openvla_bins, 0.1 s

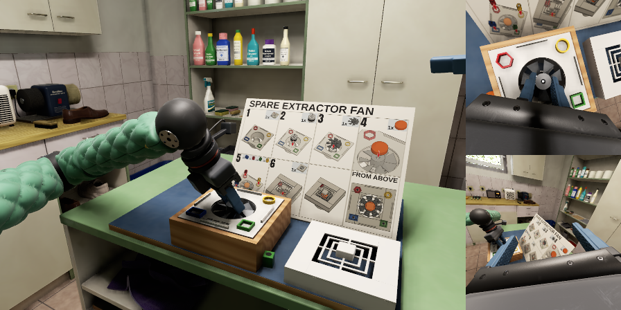R 324 -153 429, -54 -19 82, 76 -53 37, 110. L 0 99 632, 42 73 53, 56 25 -79, 29. Camera 1263, -2 -95 -32

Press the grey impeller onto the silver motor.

127 128 128 128 128 128 255 128 128 128 128 128 128 3
